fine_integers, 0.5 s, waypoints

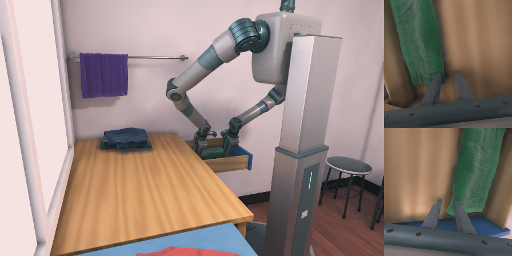R 489 -93 671, 37 -9 -92, 90 -23 38, 35. L 544 117 670, 37 -10 -93, -90 23 -38, 35. Base. Camera -744 1044 1335, 79 -54 -28, -56 -83 3
48934,-9324,67144,22218,17269,3478,3530,54421,11744,67047,-17557,22721,-4461,3482,0,0,0

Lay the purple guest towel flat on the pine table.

46121,-8491,82604,22525,17524,3034,3830,51634,12515,82669,-17818,22909,-4017,3782,-11,14,-5
